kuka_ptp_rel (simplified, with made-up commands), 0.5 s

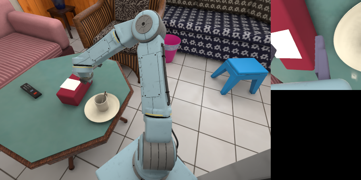R joints 41 47 65 116 -100 57 -60, 585 16 610, 40 -8 -91, -82 -48 -32, 68. Torso joints 177. Base. Camera 0 136 1160, 51 -40 -76, -62 -78 0

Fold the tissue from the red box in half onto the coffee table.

PTP_REL {A1 7.09, A2 9.79, A3 7.54, A4 -7.64, A5 14.41, A6 -2.73, A7 -23.65}
GRIP(71.5)
